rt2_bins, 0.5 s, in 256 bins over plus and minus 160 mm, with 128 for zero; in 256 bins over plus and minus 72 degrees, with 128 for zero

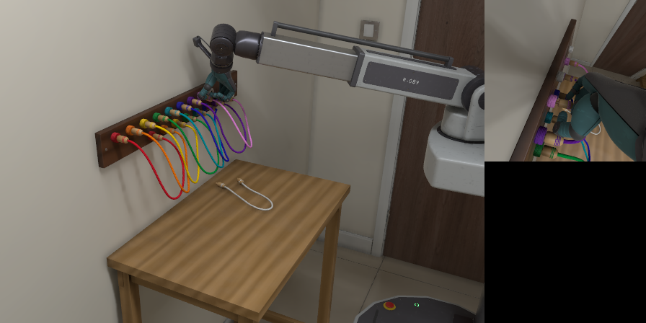R 787 219 309, 45 23 -86, -17 -93 -34, 12, tips 17 26 104, 17 70 105, 7 36 86, -8 31 78, -18 32 70. Base. Camera 92 1529 784, 37 -83 -42, -91 -41 1

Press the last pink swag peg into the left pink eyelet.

0 126 127 128 128 128 128 249 129 133 128 130 121 128 128 128 128 128 128 128 128 128 128 128 128 128
